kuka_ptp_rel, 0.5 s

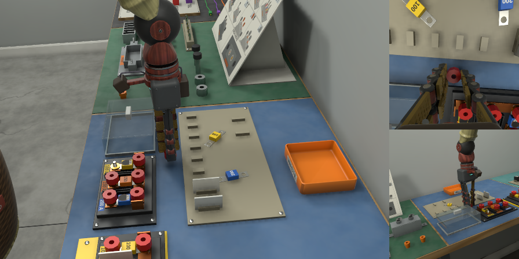R joints -20 19 40 94 0 27 0, 516 179 40, 0 0 -100, 34 -94 0, 23. Torso joints 306. Camera 696 -511 583, -15 81 -57, 99 15 -4

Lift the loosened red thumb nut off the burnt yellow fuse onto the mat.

PTP_REL {A1 -0.05, A2 0.77, A3 0.62, A4 -0.25, A5 -0.17, A6 -1.49, A7 0.20}
GRIP(38.3)
